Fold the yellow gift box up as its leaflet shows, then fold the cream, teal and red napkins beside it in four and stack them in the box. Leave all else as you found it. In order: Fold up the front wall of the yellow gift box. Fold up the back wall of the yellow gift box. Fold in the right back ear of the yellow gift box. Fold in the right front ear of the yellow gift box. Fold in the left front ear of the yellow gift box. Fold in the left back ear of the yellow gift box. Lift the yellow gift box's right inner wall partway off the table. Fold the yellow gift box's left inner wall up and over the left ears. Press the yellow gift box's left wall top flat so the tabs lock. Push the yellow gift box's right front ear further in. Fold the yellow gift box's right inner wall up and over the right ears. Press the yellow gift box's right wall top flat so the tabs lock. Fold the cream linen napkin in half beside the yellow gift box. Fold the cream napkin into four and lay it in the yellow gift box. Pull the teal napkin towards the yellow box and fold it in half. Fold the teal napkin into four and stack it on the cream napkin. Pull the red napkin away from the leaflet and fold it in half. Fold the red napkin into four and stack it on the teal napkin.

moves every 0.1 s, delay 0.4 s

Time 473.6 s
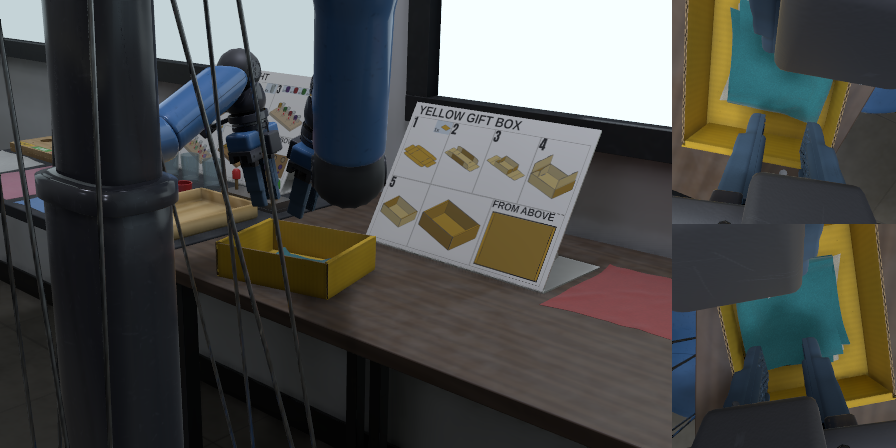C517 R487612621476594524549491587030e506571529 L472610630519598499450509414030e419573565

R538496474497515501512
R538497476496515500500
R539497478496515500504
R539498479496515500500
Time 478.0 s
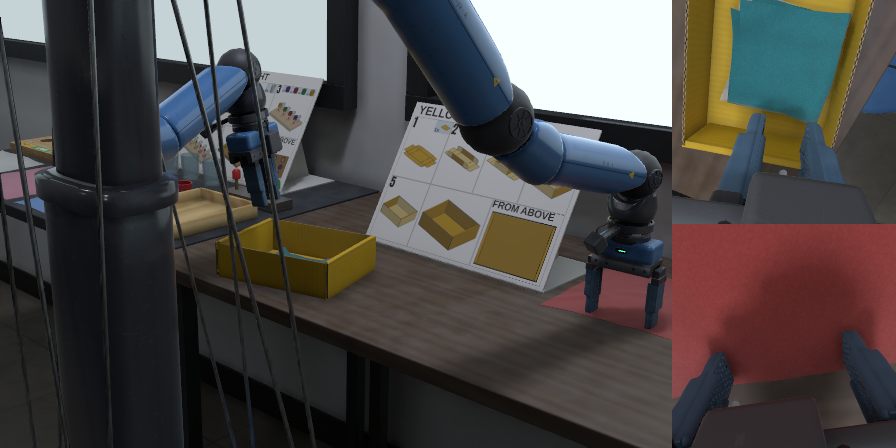C517 R616643578500600500575500434088e553555537 L472610630519598499450509414030e419573565

R486502483
R481502478
R477503474
R475503471
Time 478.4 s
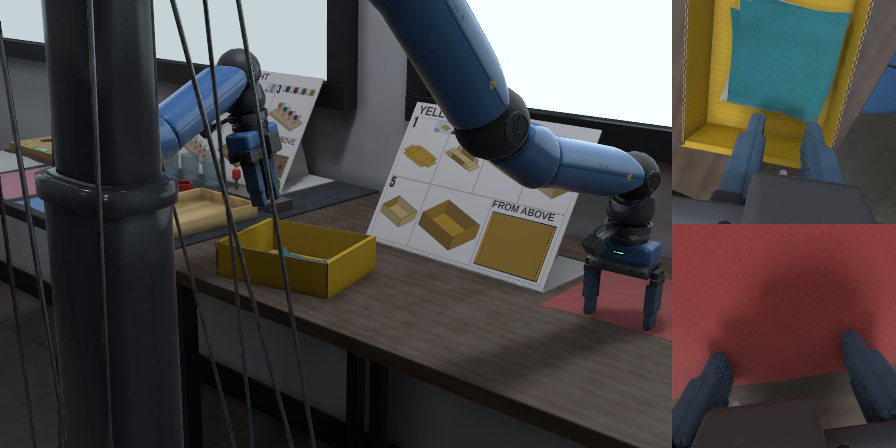C517 R614643577500600500575500434088e552557536 L472610630519598499450509414030e419573565

R474503470
R472503470
R472503469
R471503469
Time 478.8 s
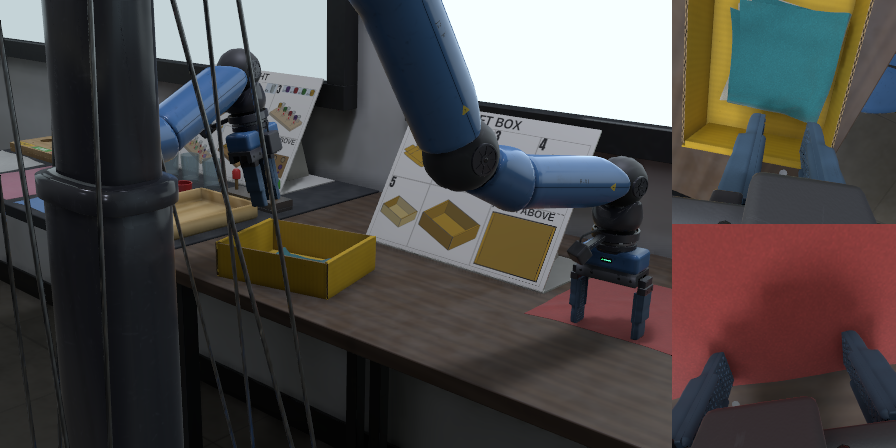C517 R606643567501600501575500434088e541565527 L472610630519598499450509414030e419573565

R471503469
R471503469
R472503469
R472503470
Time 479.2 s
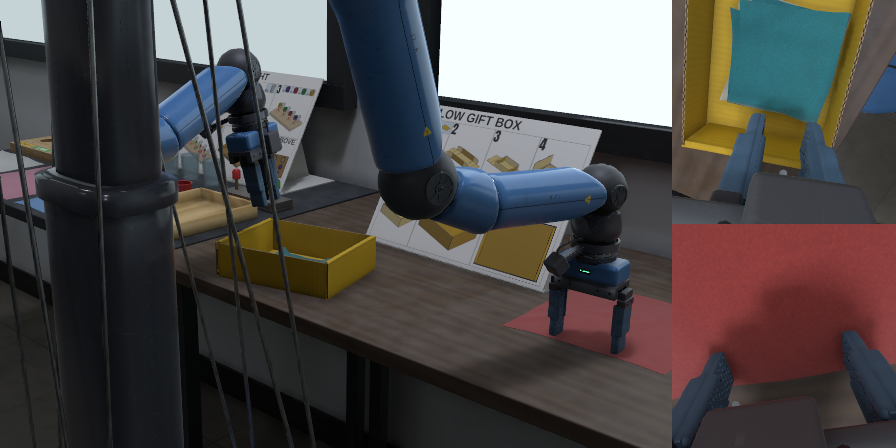C517 R594643555501600501575500434088e527572517 L472610630519598499450509414030e419573565

R472503471
R473503472
R475503473
R478503476
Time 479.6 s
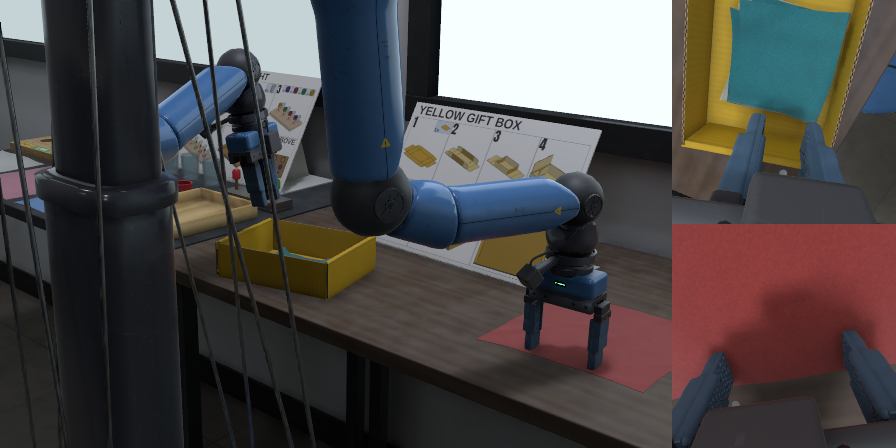C517 R582643542501600501575500434088e512574508 L472610630519598499450509414030e419573565

R481503480
R485503484
R490503489
R494503494
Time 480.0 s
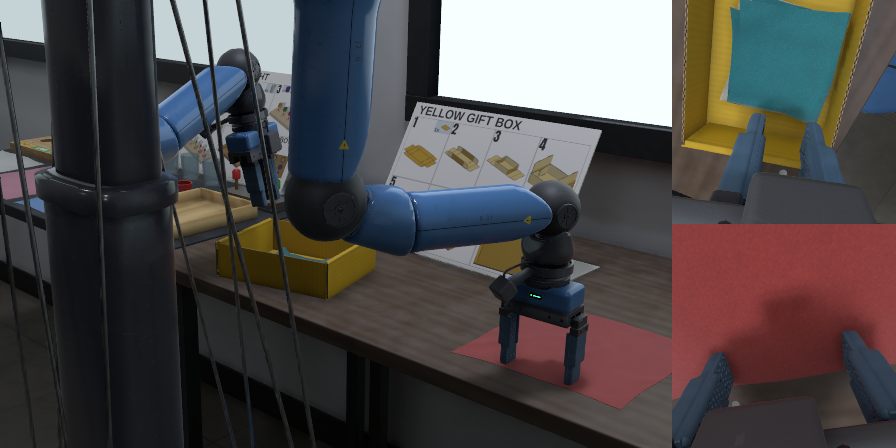C517 R572643530501600501575500434088e499574503 L472610630519598499450509414030e419573565

hold
hold
hold
R501496499500500500497 L513498492
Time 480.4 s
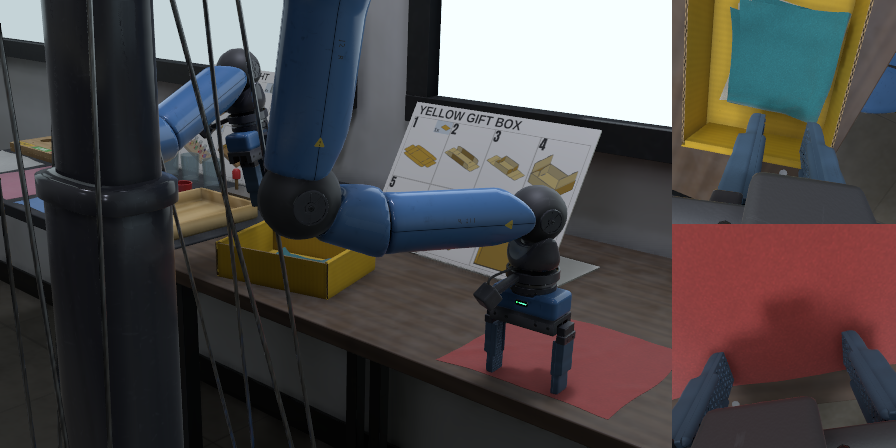C517 R566643525501600501575500434088e491573501 L472610630519598499450509414030e419573565

R503489500500499500500 L526497483500501501500
R506487500500494500496 L530497480500502501500
R508488499500489500496 L529498480500502501503
R509490498500487500500 L529499481499502500500
R510491498500487500497 L529499480499502500500
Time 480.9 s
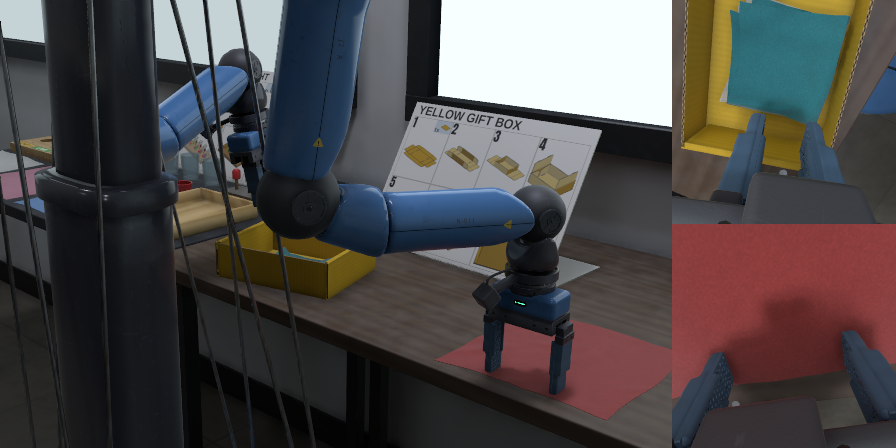C517 R566643525500600500575500434088e491573501 L474610629519598499451509414030e419573566

R511491499500487500500 L529499480499502501500
R511492499499487500497 L529499480
R512494499499486500500 L529500480500502500500
R512495499500486500497 L529501480500502500500
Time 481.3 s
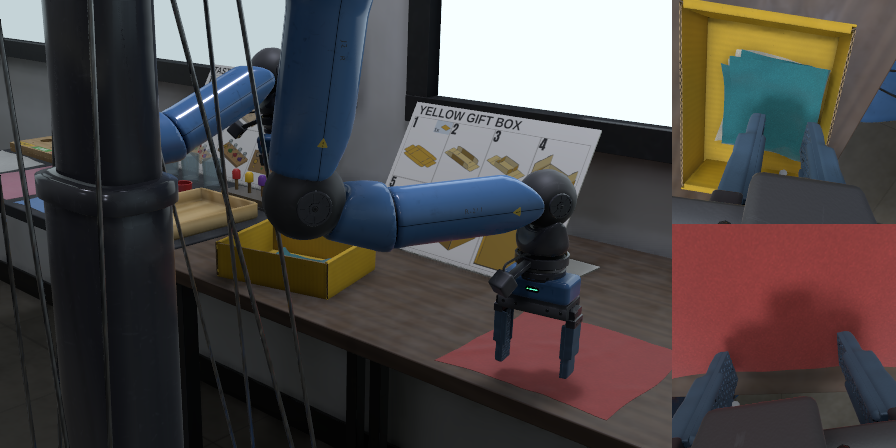C517 R569637524500600501584500445081e493573502 L487609620517599499448508415030e418574571

R512495499500487500500 L529501480499502500500
R513495500500487500497 L529501480499502500503
R513496500500487500500 L529501480499502501500
R513497500500487500497 L528502480
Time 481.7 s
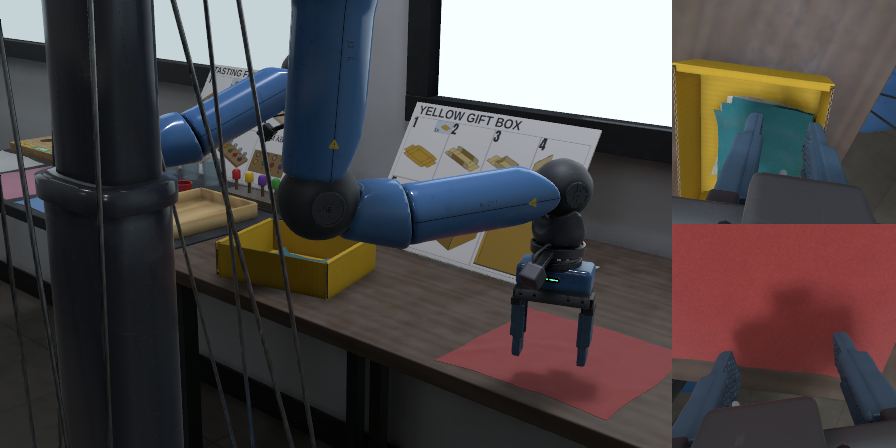C517 R574634524500600500592500461075e497574503 L498609612516599498446507416033e423574577

R513498500500487500500 L528503480499501500500
R514498500500487500497 L529503480499502500500
R513498500500486500500 L528503480
R513499500500486500497 L528504480500502500500
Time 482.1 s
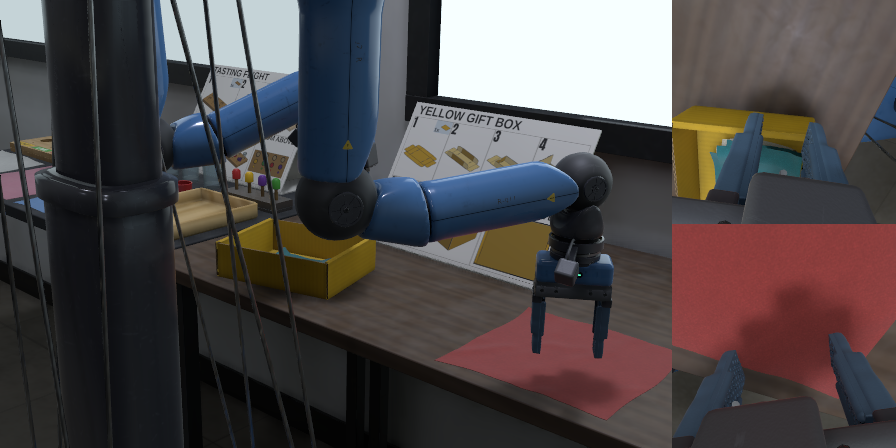C517 R580632523500600500599500484069e502574505 L513610602514599497443506418036e431574580

R513500501500487500500 L528505480500502501500
R514500501500487499497 L528505480499502501503
R513501501500487500500 L528505480
R514501501500487500497 L528507480499502500500
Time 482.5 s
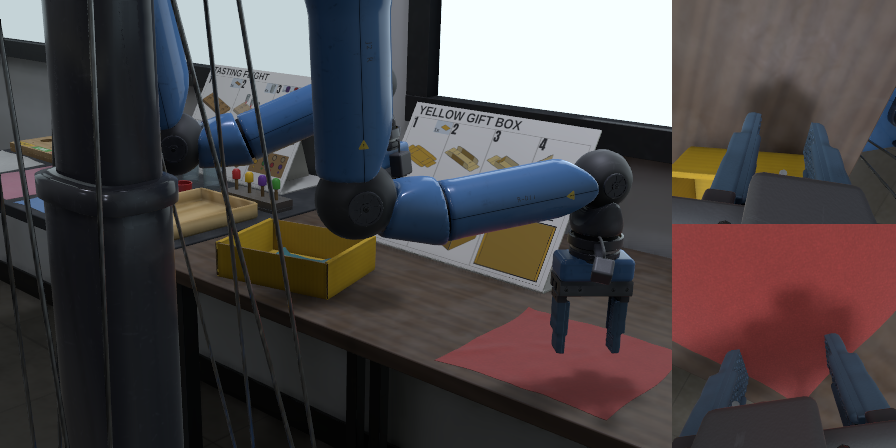C517 R586631523500600500600500505063e508574506 L526611593514599496441505419036e442573582

R513502501500487500500 L527508480
R513502501500487500497 L527509480500501501500
R513503501500487500500 L526511480500502501500
R513503502500486499497 L526512481499502500500
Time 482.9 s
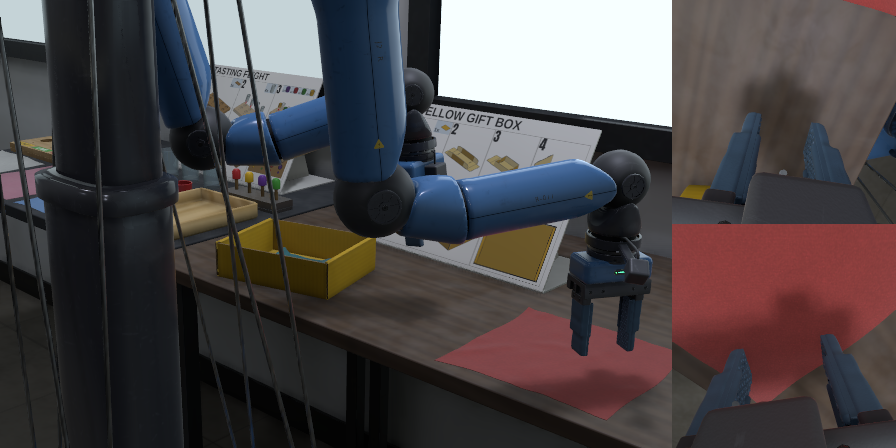C517 R592631524500600500597500525057e514574507 L538613583512599495439504421036e453571581

R512504502500486499500 L525514482499502500500
R512505502500487500500 L524517482500502500503
R511506502500487500500 L522521484500501500500
R511506503500487500496 L519525486499501500500
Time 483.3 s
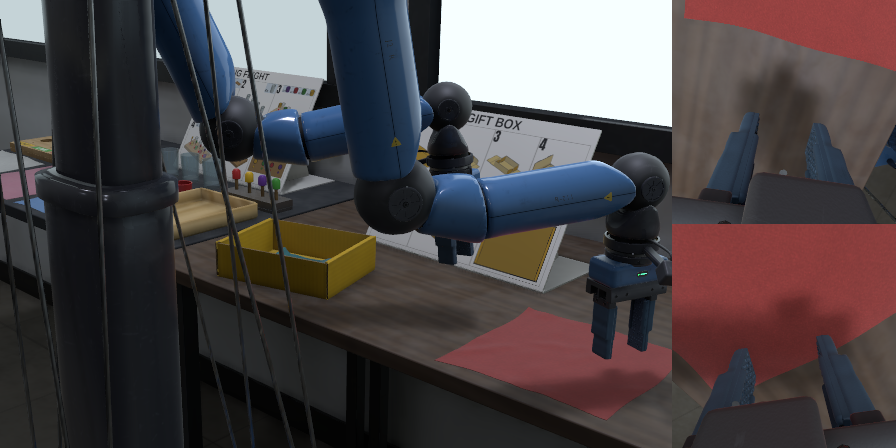C517 R598633524500600500590500544051e520574508 L550618574510599495437502423039e465567579

R511507503500487500500 L514528490499502500500
R510507503500488500500 L510529493500502500500
R505504502500492500500 L505518497500501500500
L501505499
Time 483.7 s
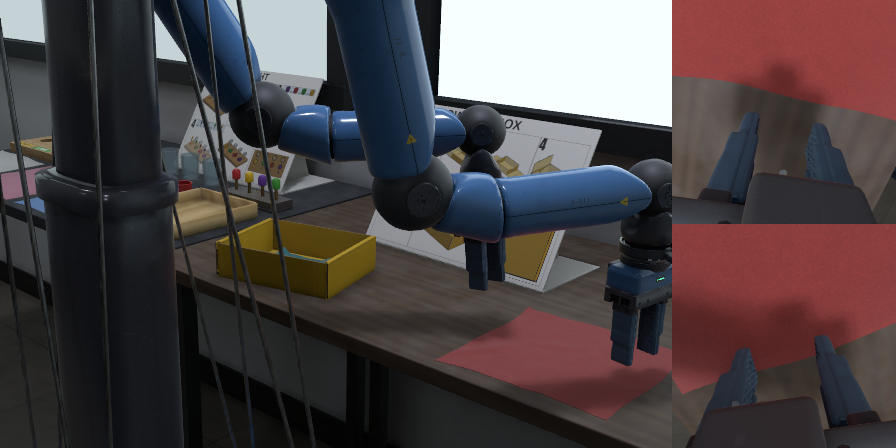C517 R604635525500600500578500562048e525573509 L561626566509599494435502424040e476561576

R499500500
hold
hold
hold
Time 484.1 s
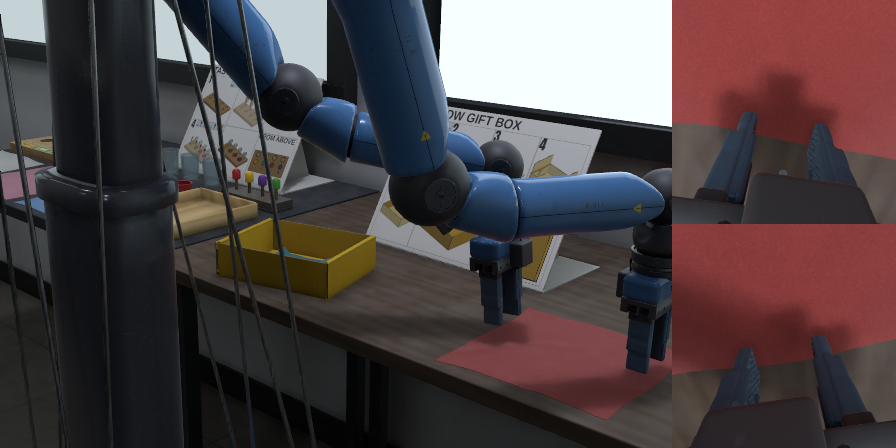C517 R608638526500600500566500575044e530572510 L566637563508599493433501426042e485555574

R500506499 L501507500500500501500
R499513499 L501513499501500502500
R499512500 L501512499
R500508500 L500509500
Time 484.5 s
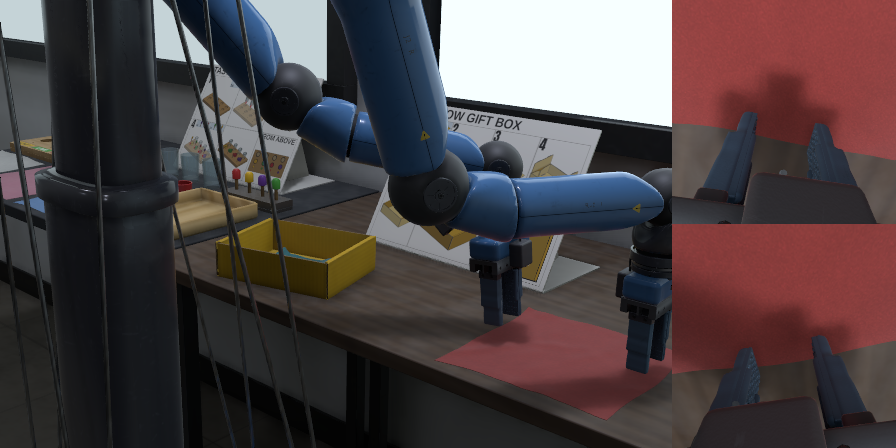C517 R607638526500600500566500575044e530572510 L566637563509599493433501426042e485555574

R500506500 L500507500
R500504500 L500505500
R499503500500500500497
hold
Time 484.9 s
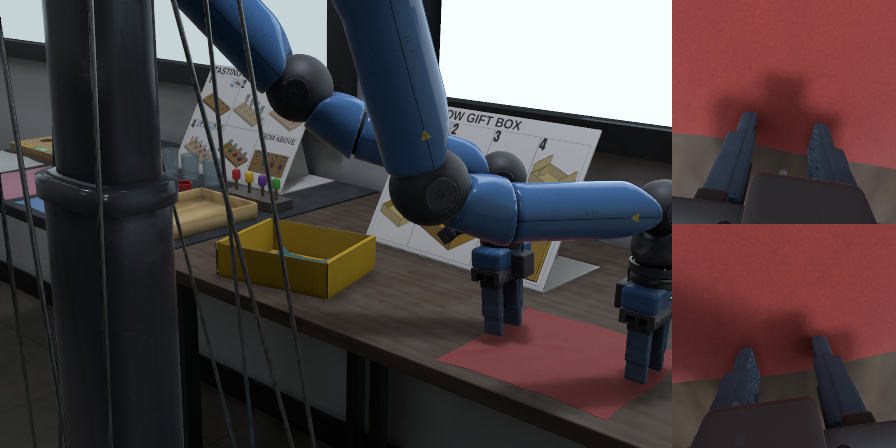C517 R607642526500600500566500575044e530571510 L566641563507600494433500426042e489551573

hold
R499503500500500500496 L499503500500500500496
hold
hold
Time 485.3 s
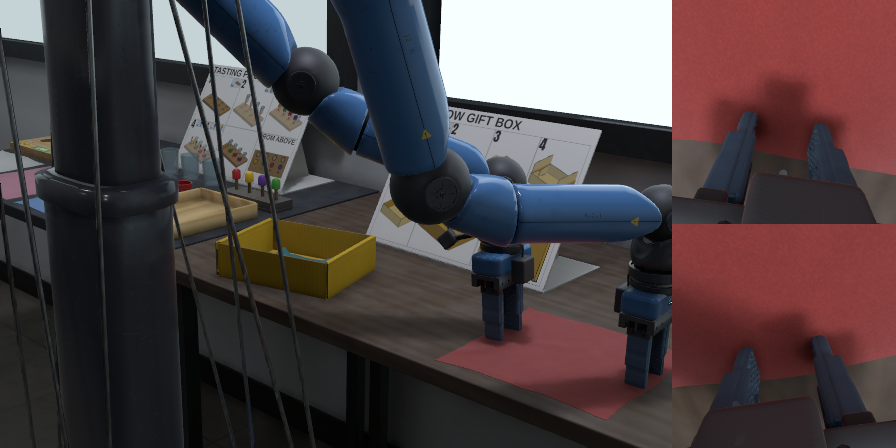C517 R607643526500600500566500575044e530571510 L566643563507600494433500426042e491549573

R500503500501500501496
L499503500500500500496
R500503500500500500500
hold
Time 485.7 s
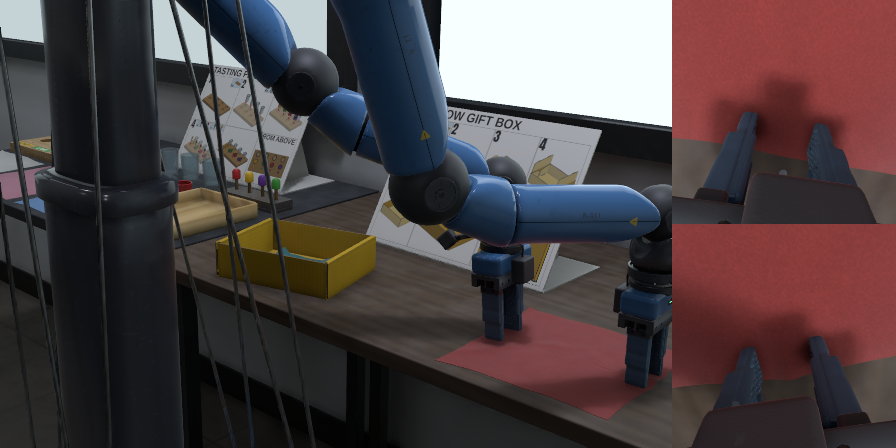C517 R607643526501600500566500575040e530571510 L566643563507600494433500426042e491549573

hold
R500503500500500500496 L499503501500500500496
hold
R500503500501500500497 L499503501500500500497
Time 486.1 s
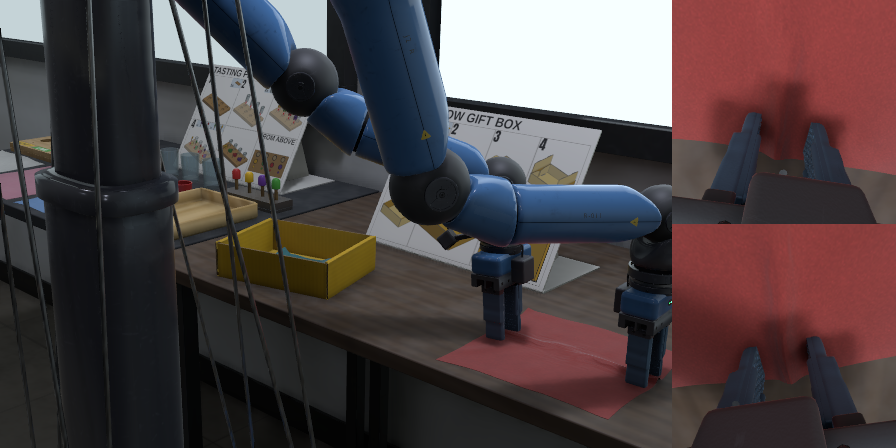C517 R607643526500600500566500575036e530571510 L566643562507600494433500426036e491549573

hold
hold
R500503500500500500496 L500503500500500500496
hold
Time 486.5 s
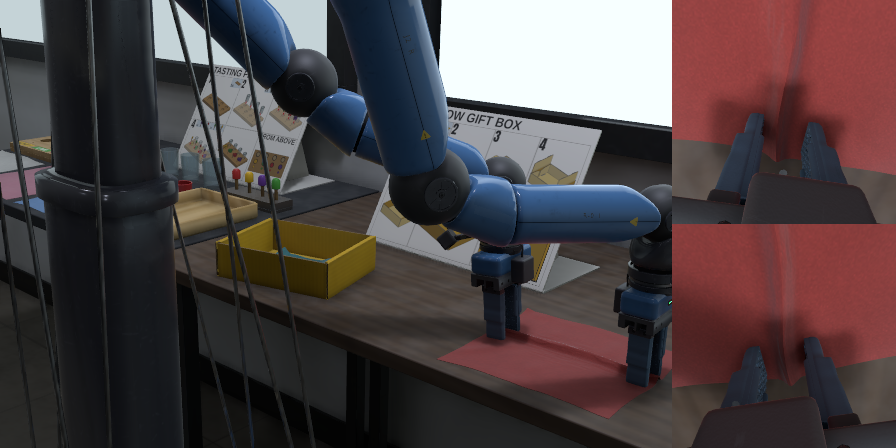C517 R607643526501600500566500575030e530571510 L566643562507600494433500426029e491550573

R500503501500500500497 L499503501500500500497
hold
hold
R500503500500500501496 L499503500501500500496
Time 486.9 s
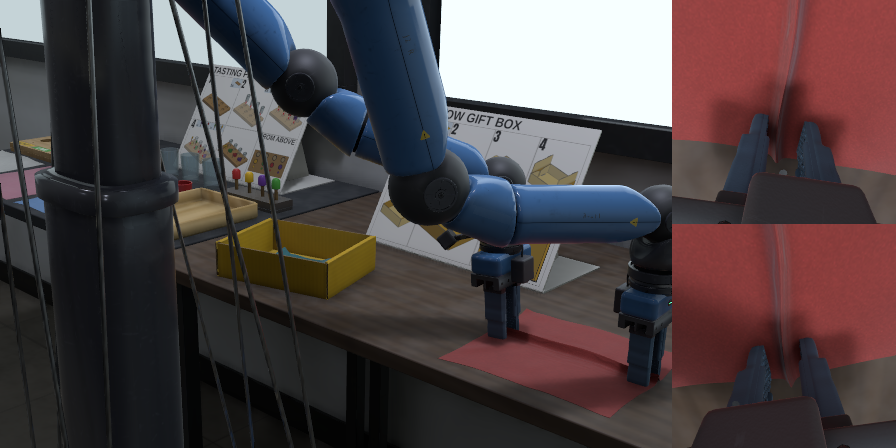C517 R607643526501600500566499575026e530571510 L566643562508600494433500426025e491550573

hold
R500503500501500500497 L500503501500500501497
hold
hold
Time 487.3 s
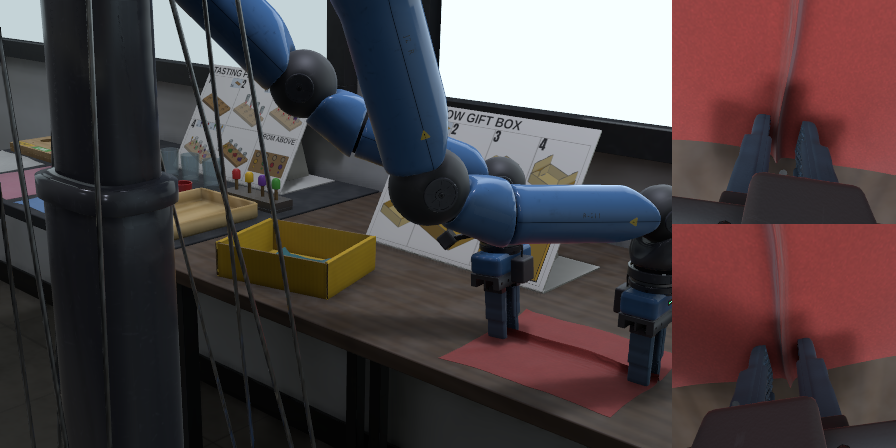C517 R607643526501600500566500575019e530571510 L566643563508600494433501426019e490550573

R500503500500500500496 L499503500500500500496
hold
hold
hold
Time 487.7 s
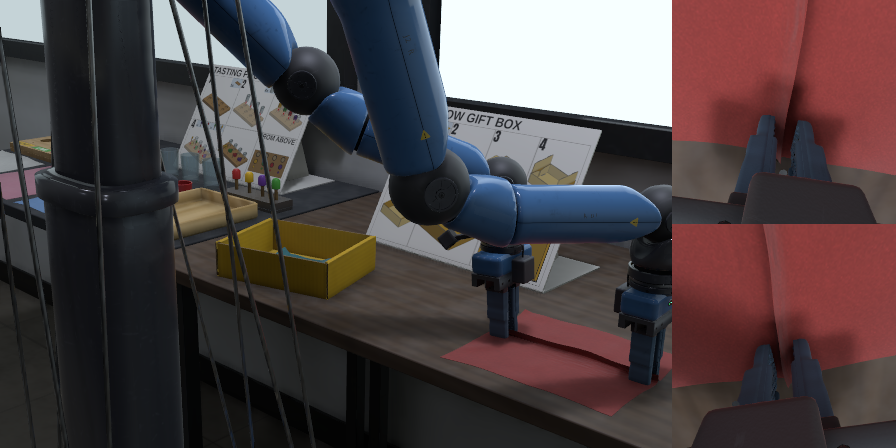C517 R607643526501600500566499575016e530571510 L566643563507600494433500426016e491549573

R500503500500500501497 L499503500500500500497
R500503500500500501497
R500503501500500500497 L499503500500500500497
hold
R499503500500500500497 L499503500500500500497
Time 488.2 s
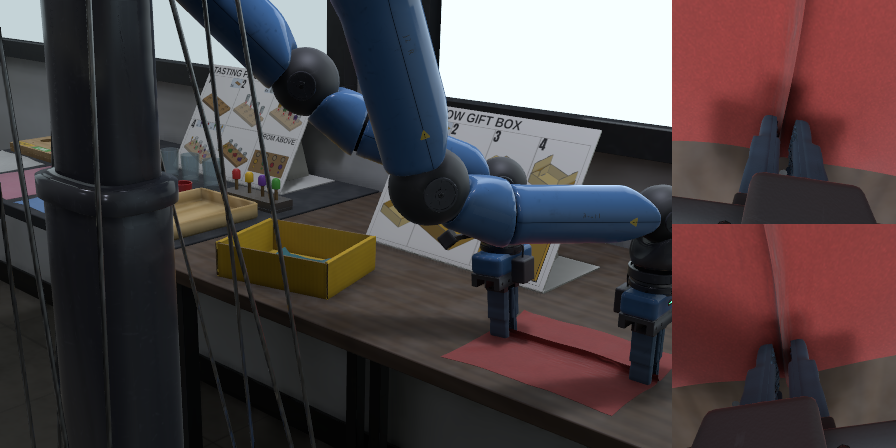C517 R607643526501600500566499575013e530571510 L566643563507600494433500426012e491549573

hold
hold
L499503500500500500506
hold
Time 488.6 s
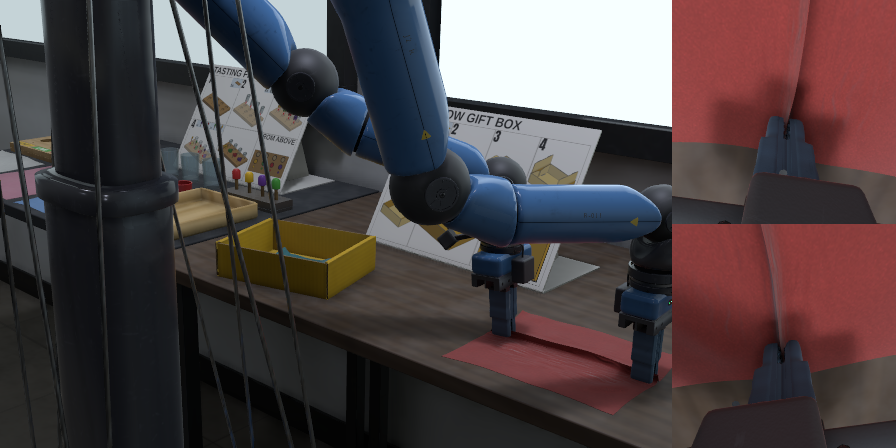C517 R607643526501600500567500575004e530571510 L567643563507600494433501426003e491549573

R499503500500500501506
hold
hold
hold
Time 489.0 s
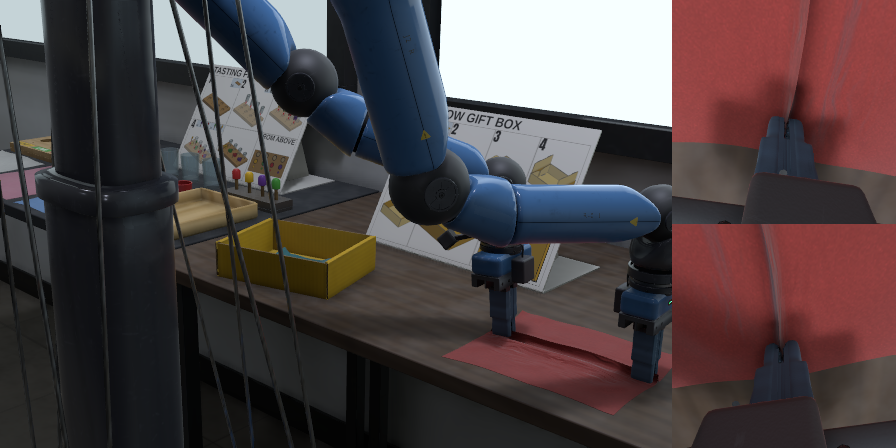C517 R607643526501600500566499575002e530571510 L567643563508600494433501426002e490550573

hold
hold
R499500500 L499500500
R499497500 L499497500
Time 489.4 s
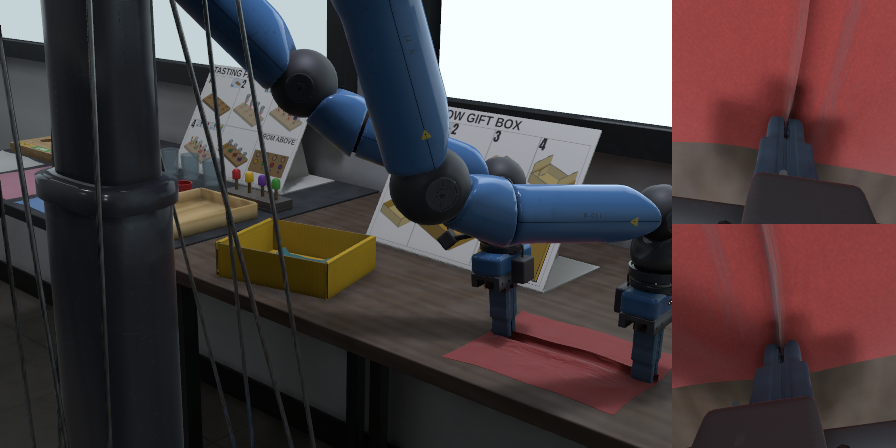C517 R607643526501600500566500575002e530571510 L567643563508600494433501426002e490550573

R500492500 L499492500
R500488499 L499488500
R499484499 L499484500
R499482500 L499482500
R500488500 L499489500
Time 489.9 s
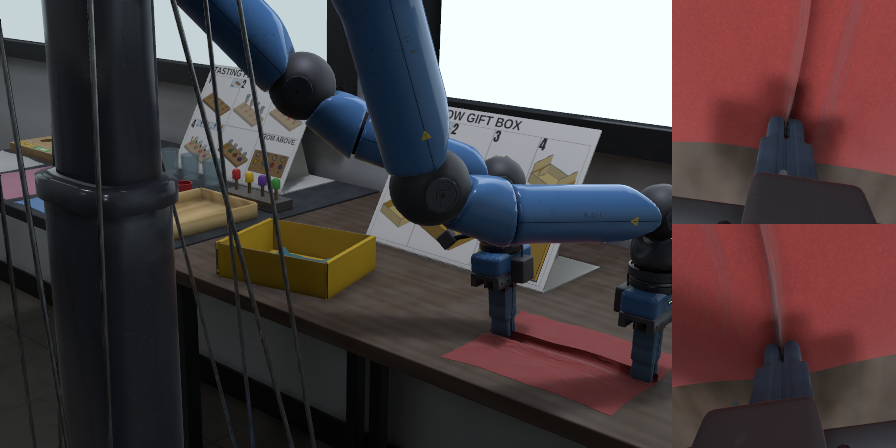C517 R607643526500600500566500575002e530572510 L566642563508600494433501426002e489551573

L500496500
hold
hold
hold
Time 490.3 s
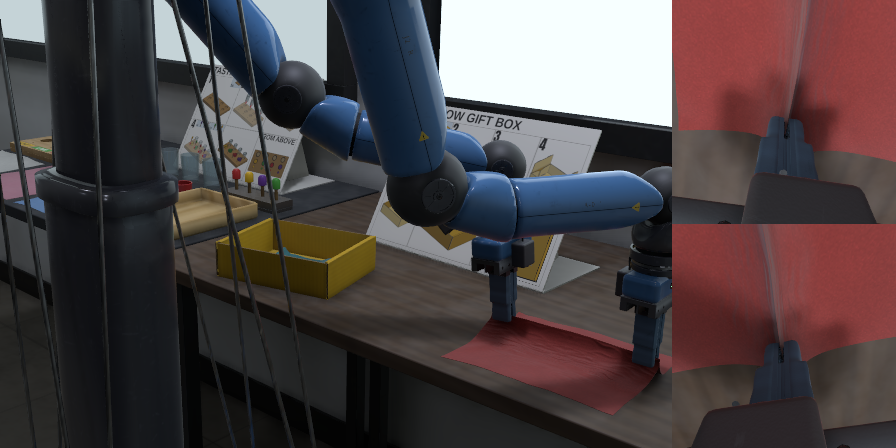C517 R607636526500600500567500575002e529572510 L566636563508600494433501426002e485554574

R500488500 L500488500
R500476500 L500476500
R499470500 L499470501
R499468500 L499468500
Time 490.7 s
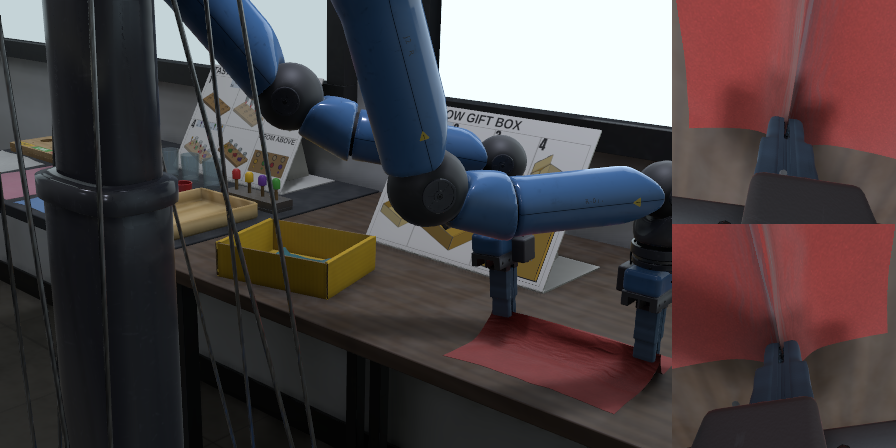C517 R607635526500600500566500575002e529572510 L566635563508600494433501426002e485555574

R500467500 L499468500
R500469500 L499470500500500501500
R500473500 L500473500
R499477500500501500500 L500477501
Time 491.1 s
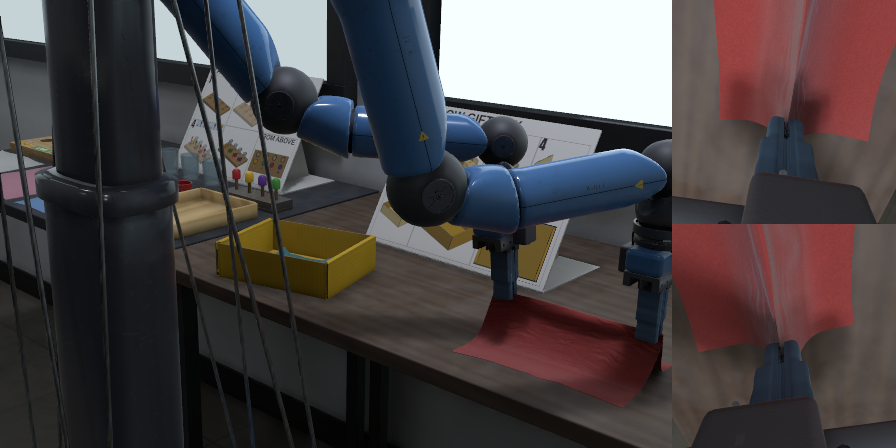C517 R607627526500600500566500575002e529572510 L566626563508600494433501426002e483556574

R494485500500505500500 L500485507500505500500
R489493501501509500500 L500492513500509500500
R485498501501511500500 L500497515500511500500
R483499501500512499500 L501499516501512499500
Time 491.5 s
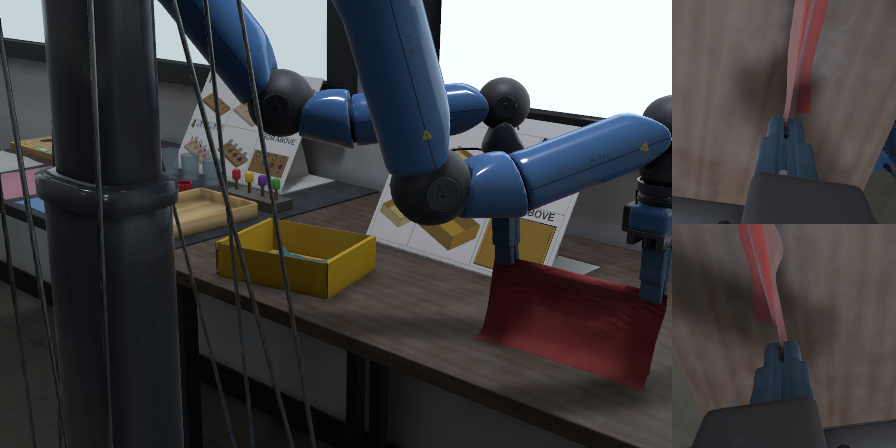C517 R607613526500600500566500575002e530571511 L566613563507600494433501426002e482557574

R482499501500512499500 L501500517501513499500
R481500502500513500500 L501500517500513500500
R480500503500514500500 L502499517500513500500
R480500503500514500500 L503499517501514499500
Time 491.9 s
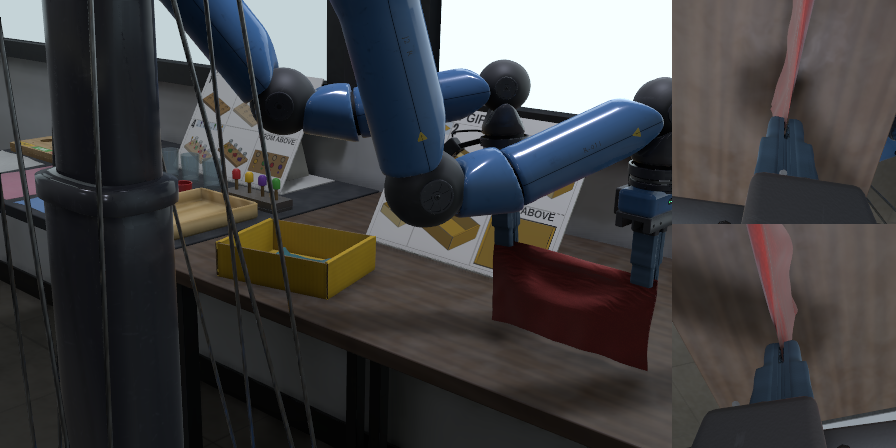C517 R603609526500600501575499566002e527572510 L566608567507600493425501434002e482557576

R479500504501514500500 L503500517501514499500
R478499505501514500500 L504499516501515499500
R477499506500515500500 L504499515501515499500
R476500506500515500500 L504499515500515500500
